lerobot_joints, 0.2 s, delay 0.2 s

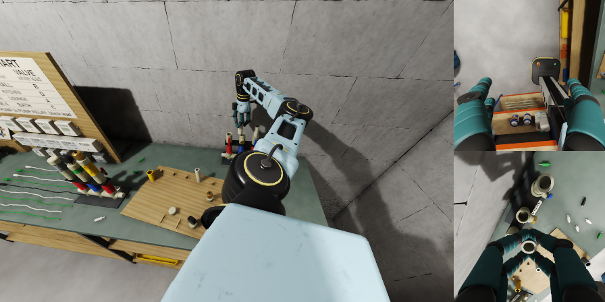R joints 102 112 -93 65 -97 96 1, 181 -741 285, 1 2 -100, -65 76 0, 0, tips 19 -6 131, 19 5 131, -19 4 131, -19 -6 131. L joints 133 77 -96 134 -57 109 -28, 291 258 446, 0 0 -100, 0 -100 0, 112, tips 19 66 131, 19 -66 131, -19 -66 131, -19 66 131. Torso joints 827. Base. Head -74 43. Camera 73 -82 713, 20 -71 -68, -96 -27 0
{"right_j1.pos": 102.4, "right_j2.pos": 112.1, "right_j3.pos": -92.5, "right_j4.pos": 64.5, "right_j5.pos": -96.8, "right_j6.pos": 96.1, "right_j7.pos": 1.5, "right_grip.pos": 0, "right_thumb_x.pos": 18.8, "right_thumb_y.pos": -5.5, "right_thumb_z.pos": 130.7, "right_index_x.pos": 18.6, "right_index_y.pos": 5.2, "right_index_z.pos": 131.3, "right_middle_x.pos": -18.6, "right_middle_y.pos": 4.5, "right_middle_z.pos": 131.2, "right_ring_x.pos": -18.6, "right_ring_y.pos": -6.4, "right_ring_z.pos": 131.1, "left_j1.pos": 133.3, "left_j2.pos": 77.5, "left_j3.pos": -95.7, "left_j4.pos": 133.9, "left_j5.pos": -56.7, "left_j6.pos": 108.9, "left_j7.pos": -28.2, "left_grip.pos": 100, "left_thumb_x.pos": 18.6, "left_thumb_y.pos": 66.1, "left_thumb_z.pos": 131.0, "left_index_x.pos": 18.6, "left_index_y.pos": -66.1, "left_index_z.pos": 131.0, "left_middle_x.pos": -18.6, "left_middle_y.pos": -66.1, "left_middle_z.pos": 131.0, "left_ring_x.pos": -18.6, "left_ring_y.pos": 66.1, "left_ring_z.pos": 131.0, "t1.pos": 827.4, "forward.pos": 0.0, "left.pos": 0.0, "turn_left.pos": 0.0, "pan.pos": -74.5, "tilt.pos": 42.8}

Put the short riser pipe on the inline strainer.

{"right_j1.pos": 102.9, "right_j2.pos": 107.9, "right_j3.pos": -92.8, "right_j4.pos": 55.8, "right_j5.pos": -98.2, "right_j6.pos": 95.5, "right_j7.pos": -2.1, "right_grip.pos": 0, "right_thumb_x.pos": 18.7, "right_thumb_y.pos": 5.1, "right_thumb_z.pos": 125.9, "right_index_x.pos": 18.6, "right_index_y.pos": -12.1, "right_index_z.pos": 122.4, "right_middle_x.pos": -18.6, "right_middle_y.pos": -12.5, "right_middle_z.pos": 122.4, "right_ring_x.pos": -18.6, "right_ring_y.pos": 10.7, "right_ring_z.pos": 123.1, "left_j1.pos": 133.2, "left_j2.pos": 77.6, "left_j3.pos": -95.7, "left_j4.pos": 134.0, "left_j5.pos": -56.8, "left_j6.pos": 108.9, "left_j7.pos": -28.3, "left_grip.pos": 100, "left_thumb_x.pos": 18.6, "left_thumb_y.pos": 66.1, "left_thumb_z.pos": 131.0, "left_index_x.pos": 18.6, "left_index_y.pos": -66.1, "left_index_z.pos": 131.0, "left_middle_x.pos": -18.6, "left_middle_y.pos": -66.1, "left_middle_z.pos": 131.0, "left_ring_x.pos": -18.6, "left_ring_y.pos": 66.1, "left_ring_z.pos": 131.0, "t1.pos": 827.7, "forward.pos": 0.0, "left.pos": 0.1, "turn_left.pos": 0.0, "pan.pos": -74.3, "tilt.pos": 42.8}
